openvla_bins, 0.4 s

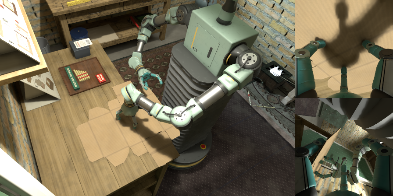R 33 -60 1308, 48 76 -44, 11 -55 -83, 104, tips 0 -61 147, 51 30 147, -51 30 147. L -102 118 1216, -8 60 80, 49 72 -49, 103, tips 0 60 146, 52 -29 146, -51 -29 146. Base. Camera 1860, 7 -61 -79

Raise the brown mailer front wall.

116 118 95 141 122 133 184 128 130 127 128 128 128 128 128 128 128 128 128 128 128 128 188 128 128 128 128 128 128 127 127 127 128 128 128
